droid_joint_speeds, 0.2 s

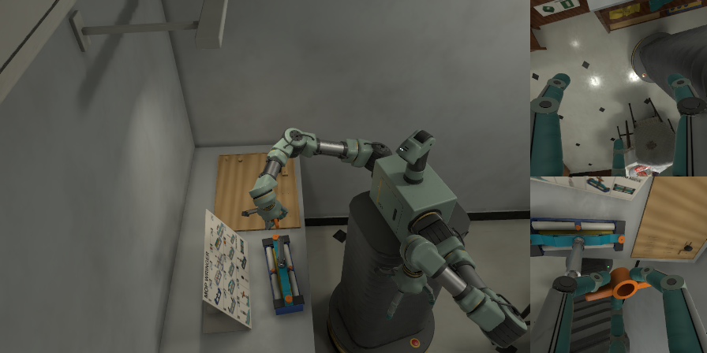R joints 112 15 -106 74 -117 137 -50, 514 -134 323, -21 -26 -94, -56 -76 34, 34, tips 0 -22 144, 25 12 145, -23 10 145. L joints 152 76 -108 130 -109 146 -89, 253 361 404, 0 0 -100, 0 -100 0, 142, tips 0 82 147, 71 -41 147, -71 -41 147. Torso joints 377. Base. Camera 795 893 1624, -17 -68 -71, -95 30 -6

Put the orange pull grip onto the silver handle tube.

[0.07, -0.57, -0.10, -0.78, 0.12, 0.25, -0.15, 0.87, 0.000, 0.000, 0.000, 0.000, 0.000, 0.000, 0.000, 0.000, 0.000, 0.00, -0.01, 0.01, 0.00, 0.01, 0.00, 0.01, 0.00, 0.000, 0.000, 0.000, 0.000, 0.000, 0.000, 0.000, 0.000, 0.000, 0.000, 0.000, 0.000, 0.00]
